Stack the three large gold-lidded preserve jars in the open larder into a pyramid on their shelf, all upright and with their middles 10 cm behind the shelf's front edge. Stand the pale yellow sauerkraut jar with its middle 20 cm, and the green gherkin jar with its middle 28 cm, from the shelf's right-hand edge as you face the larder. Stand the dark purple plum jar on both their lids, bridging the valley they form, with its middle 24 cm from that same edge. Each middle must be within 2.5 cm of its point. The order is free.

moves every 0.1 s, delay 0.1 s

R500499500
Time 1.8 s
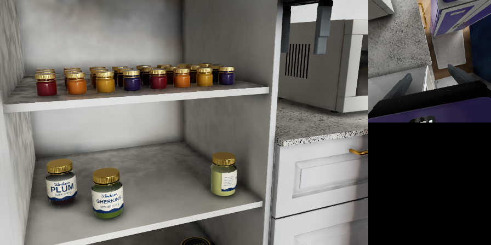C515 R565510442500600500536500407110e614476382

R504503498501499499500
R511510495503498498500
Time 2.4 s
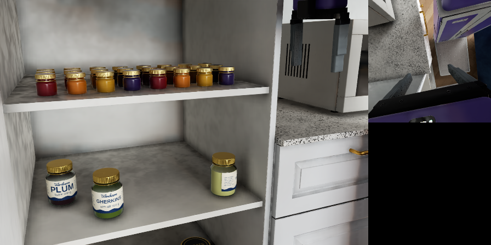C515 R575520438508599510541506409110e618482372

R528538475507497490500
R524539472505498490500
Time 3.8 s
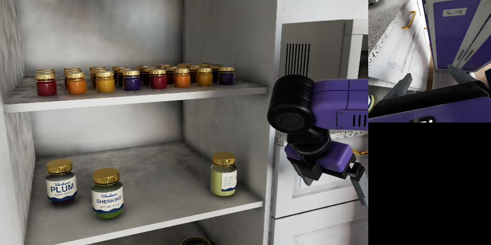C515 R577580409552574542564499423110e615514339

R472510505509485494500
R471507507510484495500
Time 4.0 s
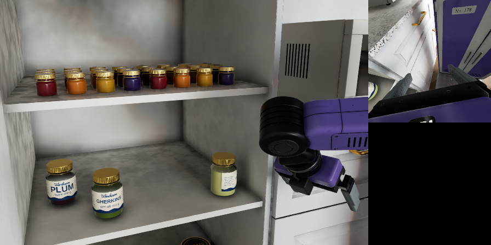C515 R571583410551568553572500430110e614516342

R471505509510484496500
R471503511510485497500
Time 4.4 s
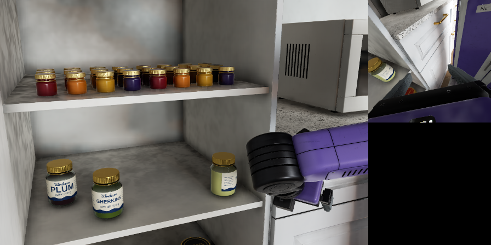C515 R558585414540555573586505450110e611519350

R470499517511484498500
R471498517510484498500
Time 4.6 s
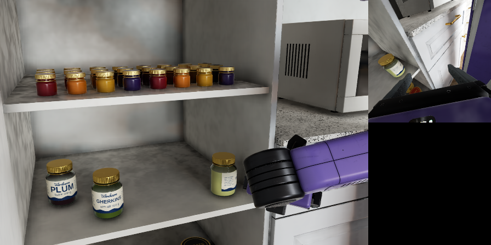C515 R552585417531548582592507461110e610520354

R473497517509483498500
R474496517509483498500
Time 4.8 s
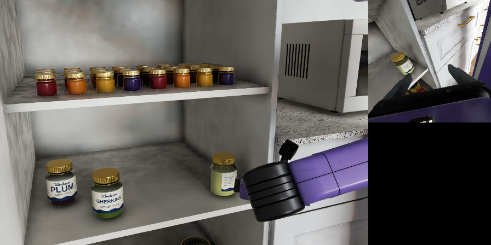C515 R546585421521542588596508473110e608520359

R476496518509483498500
R478496519509483498500
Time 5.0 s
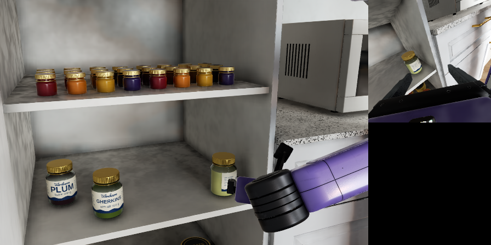C515 R540584425511535593599508486110e607519363

R480495520508483497500
R482494521507483497500
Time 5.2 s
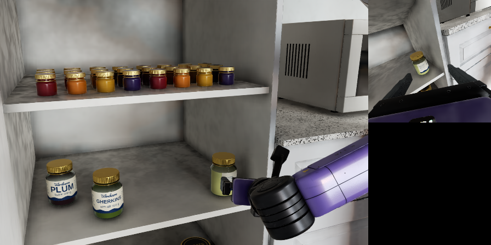C515 R535583429499529596600506499110e607517368

R486494521506484497500
R490495519504487497500
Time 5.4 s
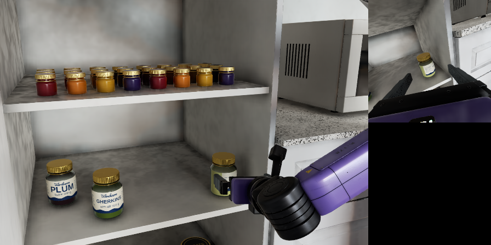C515 R532582434488524596599504512110e607514373

R494496514502491498500
R497497507501495499500
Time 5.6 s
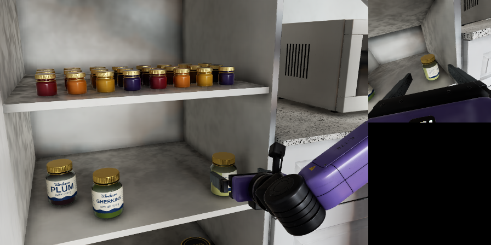C515 R530581438480521596598501521110e606510378

R499499503501498499500
R500499501
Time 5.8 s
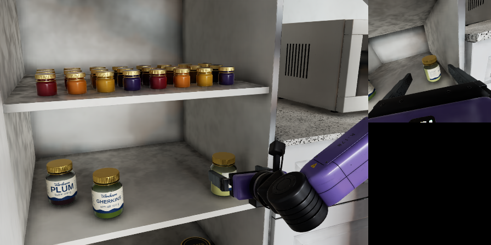C515 R529581439477521595597500524110e606508379

hold
hold
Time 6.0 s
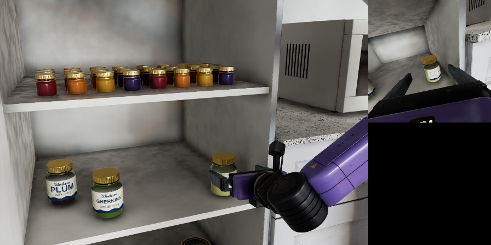C515 R529581439477521595597500524110e606508380

hold
hold
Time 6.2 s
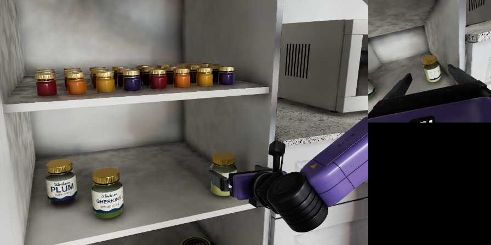C515 R529581439477521595597500524110e606508380

hold
hold
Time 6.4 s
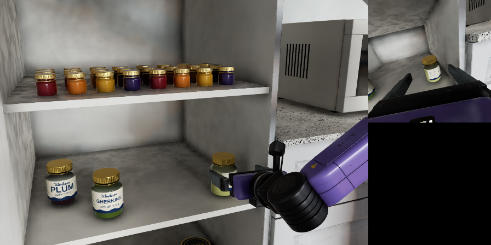C515 R529581439477521595597500524110e606508380

R500498500
hold
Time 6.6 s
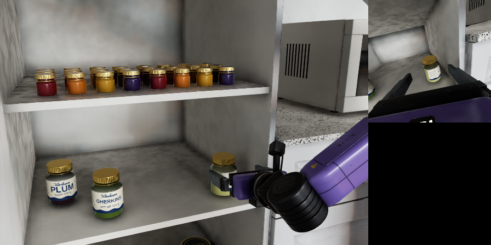C515 R529581439477521595597500524110e606508380

hold
R500501500500500500483
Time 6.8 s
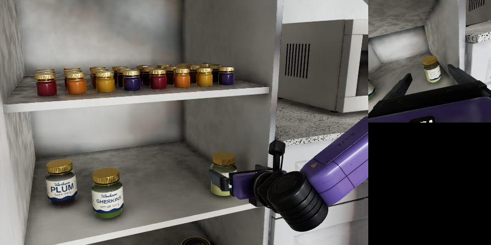C515 R529581439477521595597500524110e606507380

R500505505
R499510512
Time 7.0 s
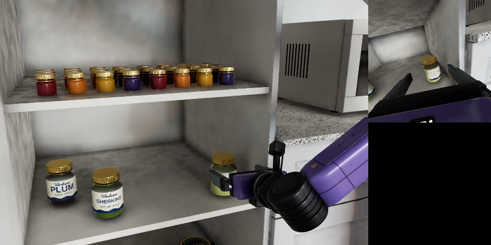C515 R529581439477521595597500524098e606508380

R497515521500501500500
R495518528
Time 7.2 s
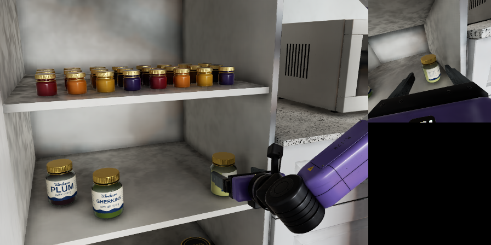C515 R529584443477520595597500524093e605509381

R493515533499501500500
R492510535
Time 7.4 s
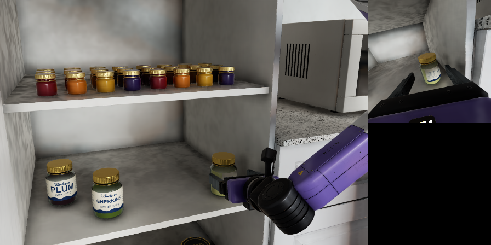C515 R528588450478520595597500523093e602512383

R493506530
R495505524500500500500
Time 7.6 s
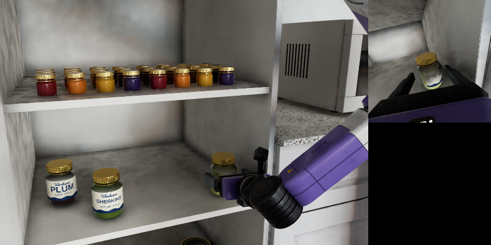C515 R526590457478521595597500522093e599513386

R496503518
R497502513
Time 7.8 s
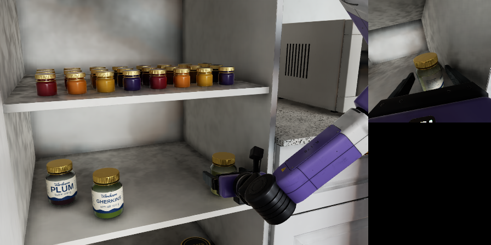C515 R525591462478521595597500522093e597514388

R498501507
hold
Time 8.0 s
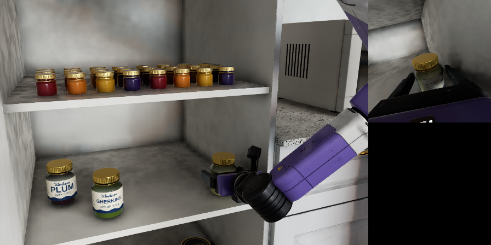C515 R524592465478521595597500522093e596514390

hold
R501499500500500500460
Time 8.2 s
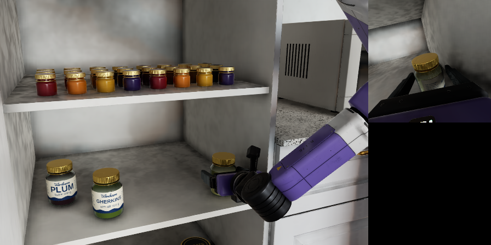C515 R524592465478521595597500522093e595514390

R501499500500500500460
R500499499500500500460
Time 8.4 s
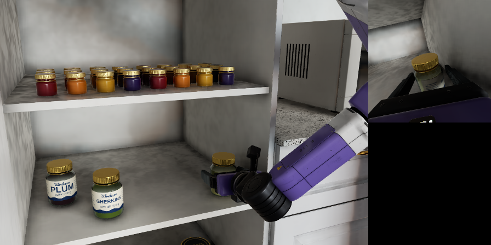C515 R524592465478521595597500522093e595514390

hold
R500499500500500500460
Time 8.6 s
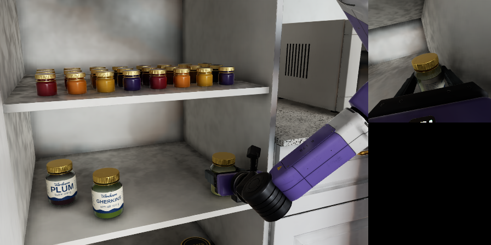C515 R524592465478521595597500522071e596514390

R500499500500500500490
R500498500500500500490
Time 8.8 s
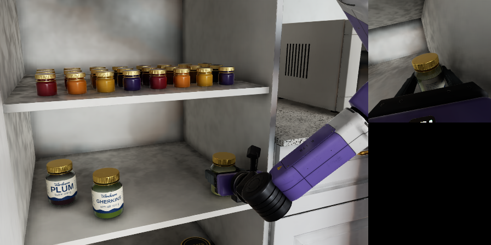C515 R524592465478521595597500522071e596514390

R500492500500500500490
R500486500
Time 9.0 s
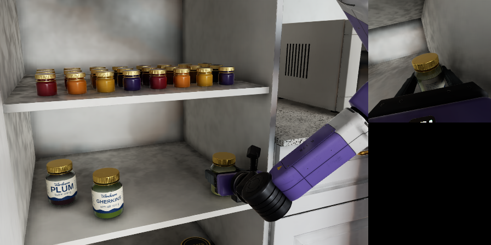C515 R524592465478521595597500523071e596514390

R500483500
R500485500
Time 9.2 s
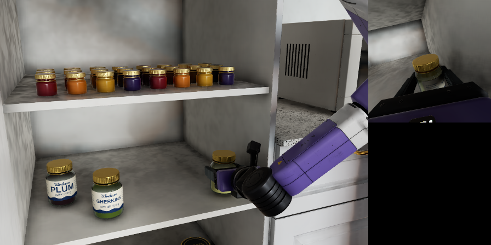C515 R524588465478521595597500522073e597512390

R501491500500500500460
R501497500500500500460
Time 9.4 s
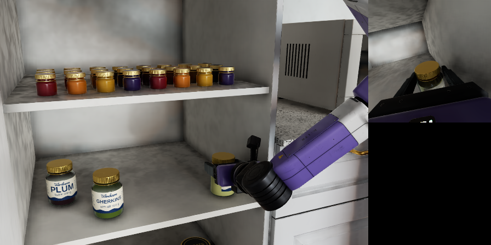C515 R524586465478521595597500522074e598510390

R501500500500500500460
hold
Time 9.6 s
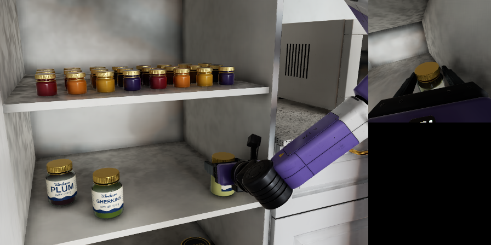C515 R524585465478521595597500523076e598510390

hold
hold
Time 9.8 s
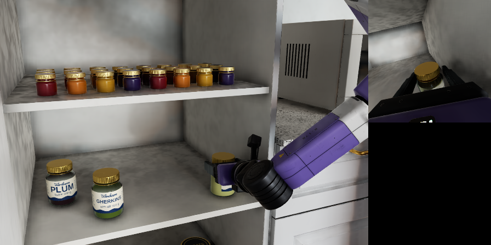C515 R524585465478521595597500522077e598510390

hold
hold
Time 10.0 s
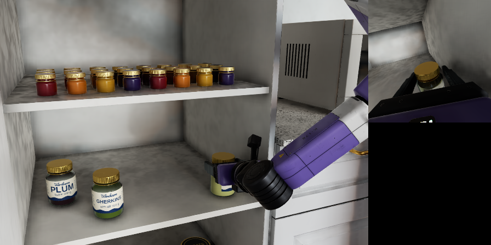C515 R524586465478521595597500523071e598510390

R500499500500500500490
R500499500500500500517
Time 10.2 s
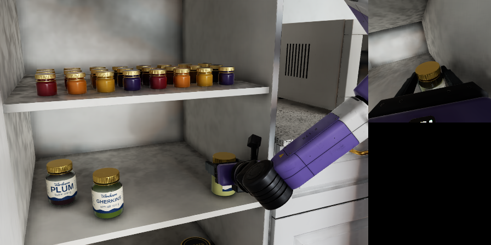C515 R524586465478521595597500522071e598510390

hold
hold
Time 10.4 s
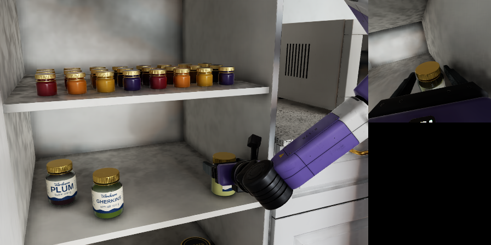C515 R524586465478521595597500522088e598510390

hold
R499502499
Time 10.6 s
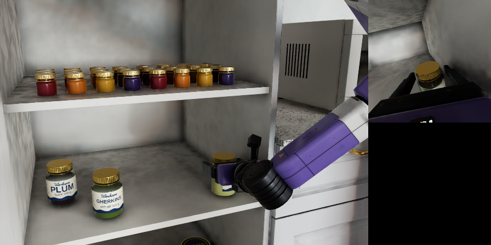C515 R524586465478521595597500522088e598510390

R498508499501500500500
R498512499
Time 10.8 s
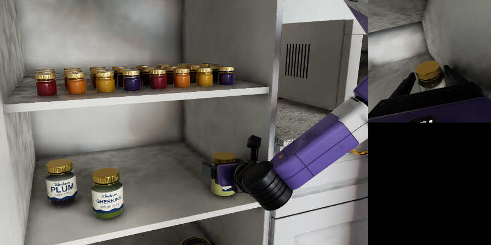C515 R524586465478521595597500522088e598510390

R499513499
R500510500
